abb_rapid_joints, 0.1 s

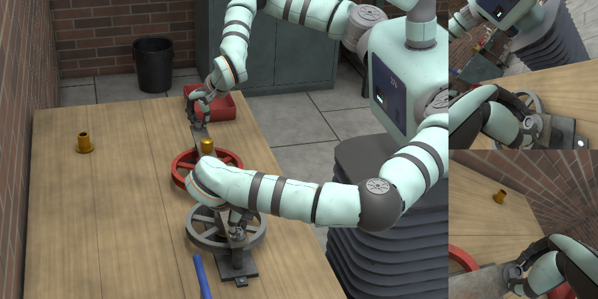R joints 101 60 -95 112 105 -115 168, 515 -221 114, 0 0 -100, 57 -82 0, 22, tips 13 22 104, 18 57 105, 3 56 105. L joints 76 57 -59 74 159 -116 -55, 514 223 114, 0 0 -100, 60 80 0, 22, tips 13 -22 105, 18 -58 105, 4 -56 105. Torso joints 217. Base. Camera 761 1247 970, -18 -83 -53, -98 21 0
T_ROB_R: MoveAbsJ [100.9,59.7,-94.7,111.9,104.6,-114.9,168.5], vmax, fine, tool0;
T_ROB_R: g_MoveTo 22.2;
T_ROB_R: Set_thumb [12.5,21.8,104.4];
T_ROB_R: Set_index [17.9,56.9,105.3];
T_ROB_R: Set_middle [3.4,56.4,105.5];
T_ROB_L: MoveAbsJ [75.8,57.2,-58.9,73.8,158.7,-115.6,-55.3], vmax, fine, tool0;
T_ROB_L: g_MoveTo 22.4;
T_ROB_L: Set_thumb [12.7,-22.1,104.6];
T_ROB_L: Set_index [17.6,-57.6,105.0];
T_ROB_L: Set_middle [3.8,-56.5,105.4];
Set_torso [216.8];
Set_base [0.0,0.0,0.0];

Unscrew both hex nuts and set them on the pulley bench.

T_ROB_R: MoveAbsJ [100.1,60.6,-93.8,113.0,102.7,-114.0,166.0], vmax, fine, tool0;
T_ROB_R: g_MoveTo 15.2;
T_ROB_R: Set_thumb [12.5,25.2,104.4];
T_ROB_R: Set_index [17.9,54.2,105.2];
T_ROB_R: Set_middle [3.4,54.1,105.4];
T_ROB_L: MoveAbsJ [75.3,58.0,-58.4,74.8,157.7,-113.5,-54.2], vmax, fine, tool0;
T_ROB_L: g_MoveTo 15.3;
T_ROB_L: Set_thumb [12.7,-26.1,104.5];
T_ROB_L: Set_index [17.7,-53.9,105.0];
T_ROB_L: Set_middle [3.6,-52.6,105.3];
Set_base [0.1,-0.1,0.0];
